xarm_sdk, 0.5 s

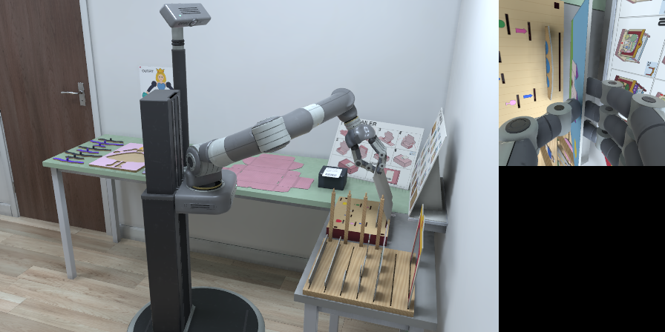R 704 35 249, 51 -15 -84, 82 -20 53, 0, tips 0 -12 175, 30 9 178, 0 9 177, -30 9 177. Base. Camera 380 -1638 858, -9 93 -35, 100 9 0
arm.set_servo_cartesian([704.0, 35.3, 249.4, 147.7, 1.3, 75.7])
arm.set_gripper_position(0)
arm.move_thumb(0.0, -11.9, 175.2)
arm.move_index(30.3, 9.0, 177.6)
arm.move_middle(0.0, 9.1, 177.0)
arm.move_ring(-30.3, 8.7, 177.3)
base.move(0.0, 0.0, 0.0)

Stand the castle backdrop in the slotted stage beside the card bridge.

arm.set_servo_cartesian([702.6, 53.3, 223.7, 147.4, 0.9, 75.7])
arm.move_thumb(0.0, 6.0, 166.8)
arm.move_index(30.3, 0.0, 174.1)
arm.move_middle(0.0, 0.9, 173.9)
arm.move_ring(-30.3, -0.6, 173.5)
